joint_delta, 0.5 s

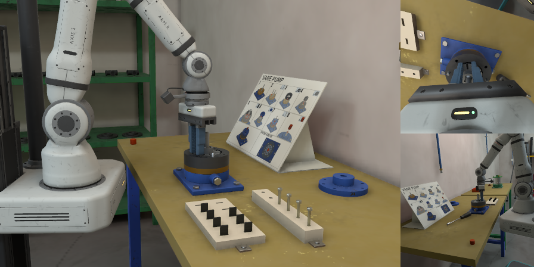R joints -7 3 137 0 39 -26, 382 40 98, 0 0 -100, -55 83 0, 20. Torso joints 435. Base. Camera 352 -1056 368, 3 98 -20, 100 -3 0

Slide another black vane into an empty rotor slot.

R535459476501564480500 B500500500
